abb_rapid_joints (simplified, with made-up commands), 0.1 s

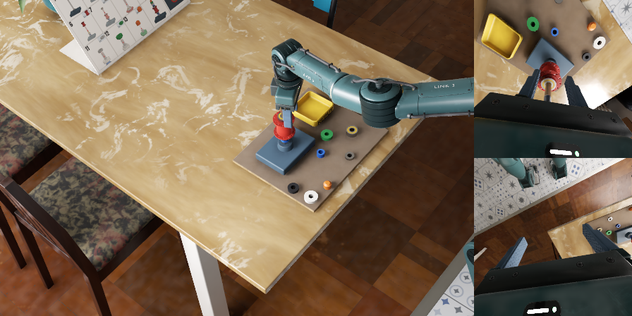R joints 95 7 -77 113 100 -100 108, 286 39 364, 0 0 -100, 0 100 0, 110. L joints 79 52 -92 54 90 -78 40, 548 468 171, 0 0 -100, -61 79 0, 50. Torso joints 468. Camera -449 1240 1573, 54 -32 -78, -60 -79 -9
T_ROB_R: MoveAbsJ [95.2,6.8,-77.1,113.4,100.3,-100.2,108.2], v10, fine, tool0;
T_ROB_R: g_MoveTo 110.0;
T_ROB_L: MoveAbsJ [79.0,51.6,-91.6,53.8,90.3,-77.8,39.7], v10, fine, tool0;
T_ROB_L: g_MoveTo 49.9;
Set_torso [467.8];

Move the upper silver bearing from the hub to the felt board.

T_ROB_L: MoveAbsJ [78.3,46.6,-90.7,43.8,90.9,-77.6,34.5], v400, fine, tool0;
